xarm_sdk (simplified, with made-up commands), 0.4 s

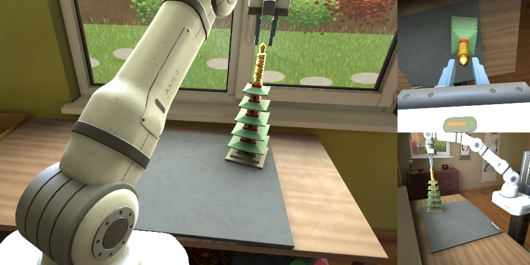R 674 -284 437, 0 0 -100, -12 -99 0, 30. Base. Camera -159 -167 600, 86 7 -51, 10 -99 2
arm.set_servo_cartesian([674.5, -284.0, 437.1, 180.0, 0.1, -6.8])
arm.set_gripper_position(232)
base.move(0.0, 0.0, 0.0)

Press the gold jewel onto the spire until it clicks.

arm.set_servo_cartesian([674.8, -284.1, 425.6, 180.0, 0.1, -6.8])
base.move(-0.1, 0.0, 0.0)
